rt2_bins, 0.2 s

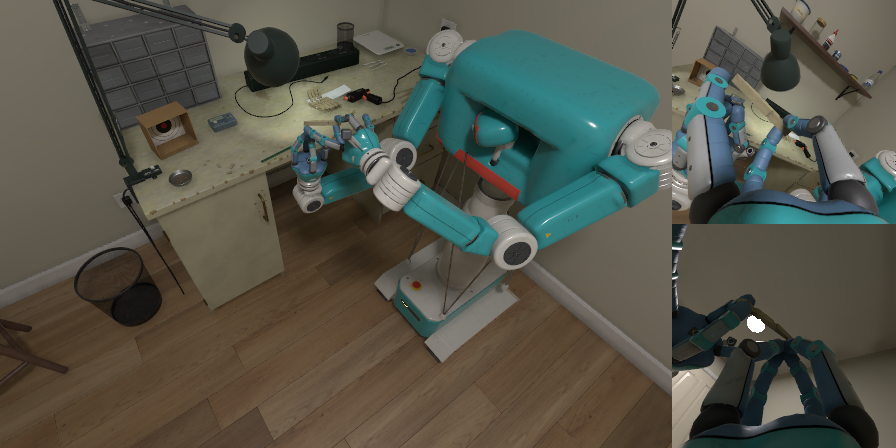R 555 -198 1057, -1 12 99, 94 -33 5, 2, tips 0 -8 122, 7 0 122, 0 7 122, -8 0 122. L 497 -172 1082, -6 -100 8, -14 8 99, 4, tips 0 8 123, 75 0 122, 0 -10 122, -76 0 122. Camera 881 372 1540, -37 -52 -77, -82 57 1

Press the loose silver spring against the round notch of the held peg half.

0 128 127 128 129 127 99 254 128 128 128 128 128 128 128 128 128 128 128 128 128 127 129 127 128 131 255 128 128 128 128 128 128 128 128 128 128 128 128
